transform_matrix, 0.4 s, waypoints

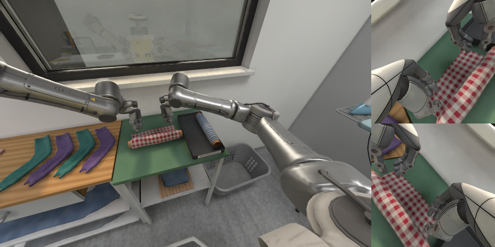R 667 -71 88, -21 -1 -98, 90 39 -20, 16, tips 16 35 134, 25 67 136, 7 67 135, -11 67 131. L 658 89 88, -21 -1 -98, -94 29 20, 16, tips 16 -35 134, 25 -67 136, 6 -67 135, -11 -68 131. Base. Camera 140 -22 511, 74 -20 -64, -26 -97 0
right matrix: -0.386 0.898 -0.210 0.667 0.920 0.392 -0.012 -0.071 0.072 -0.198 -0.978 0.088; gripper: 0.016; thumb: 0.016 0.035 0.134; index: 0.025 0.067 0.136; middle: 0.007 0.067 0.135; ring: -0.011 0.067 0.131
left matrix: -0.283 -0.935 -0.213 0.658 -0.956 0.293 -0.015 0.089 0.076 0.200 -0.977 0.088; gripper: 0.016; thumb: 0.016 -0.035 0.134; index: 0.025 -0.067 0.136; middle: 0.006 -0.067 0.135; ring: -0.011 -0.068 0.131
base: 0.000 0.000 0.000

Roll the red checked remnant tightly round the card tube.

right matrix: -0.386 0.899 -0.209 0.635 0.920 0.392 -0.012 -0.073 0.071 -0.197 -0.978 0.080; ring: -0.011 0.067 0.132
left matrix: -0.283 -0.935 -0.212 0.627 -0.956 0.293 -0.015 0.087 0.076 0.198 -0.977 0.080; ring: -0.011 -0.067 0.132
